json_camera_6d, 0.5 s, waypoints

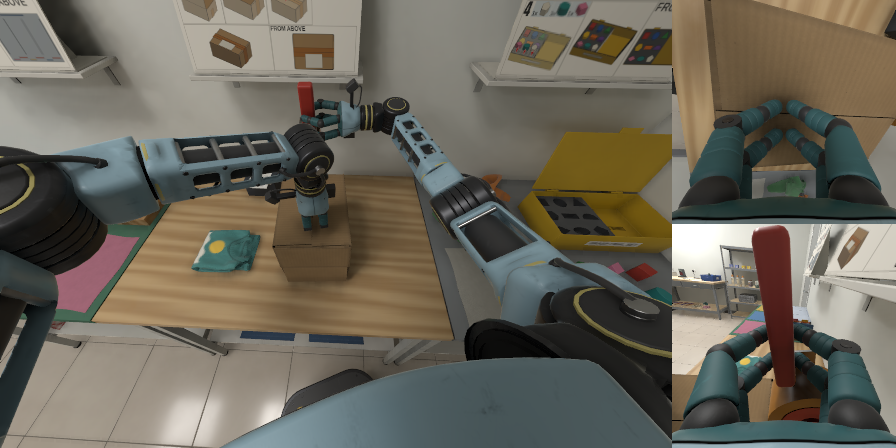R -73 -263 575, -100 5 1, -4 -84 54, 15, tips 18 -17 131, 19 14 130, -19 16 131, -19 -15 130. L -54 -14 559, -4 46 89, -19 -88 44, 3, tips 18 10 131, 19 -10 131, -19 -9 131, -19 10 131. Base. Head -20 52. Camera 640, 0 -62 -79
{"right": {"position": [-0.073, -0.263, 0.575], "rotation": [-0.031, -0.541, -0.840, -0.036, -0.840, 0.542], "gripper": 0.015, "thumb": [0.018, -0.017, 0.131], "index": [0.019, 0.014, 0.130], "middle": [-0.019, 0.016, 0.131], "ring": [-0.019, -0.015, 0.130]}, "left": {"position": [-0.054, -0.014, 0.559], "rotation": [-0.981, 0.151, -0.119, -0.189, -0.877, 0.442], "gripper": 0.003, "thumb": [0.018, 0.010, 0.131], "index": [0.019, -0.010, 0.131], "middle": [-0.019, -0.009, 0.131], "ring": [-0.019, 0.010, 0.131]}, "base": [0.000, 0.000, 0.000], "head": [-0.349, 0.900]}

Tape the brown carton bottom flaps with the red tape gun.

{"right": {"position": [-0.074, -0.273, 0.561], "rotation": [-0.031, -0.556, -0.830, -0.038, -0.829, 0.557], "gripper": 0.000, "thumb": [0.019, 0.006, 0.120], "index": [0.019, -0.021, 0.106], "middle": [-0.019, -0.023, 0.104], "ring": [-0.019, 0.022, 0.105]}, "left": {"position": [-0.055, -0.011, 0.563], "rotation": [-0.982, 0.151, -0.115, -0.186, -0.879, 0.440], "gripper": 0.007, "thumb": [0.018, 0.010, 0.131], "index": [0.019, -0.013, 0.133], "middle": [-0.019, -0.016, 0.134], "ring": [-0.019, 0.010, 0.132]}, "base": [0.000, 0.000, 0.001], "head": [-0.349, 0.900]}
